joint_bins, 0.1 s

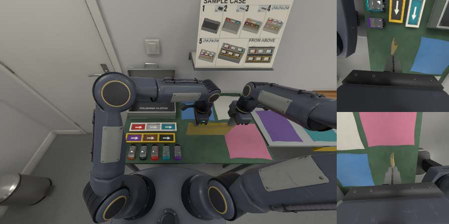R joints -15 5 -28 111 -20 63 -94, 363 -329 199, 0 0 -100, -100 0 0, 2. L joints -36 49 25 81 -31 74 -19, 364 -149 198, 0 0 -100, 100 0 0, 2. Torso joints 498. Base. Head 0 52. Camera 47 -2 705, 61 0 -79, 0 -100 0

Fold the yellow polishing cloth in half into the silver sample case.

127 128 129 128 128 128 129 0 129 127 128 129 128 128 128 0 128 128 128 128 128 128
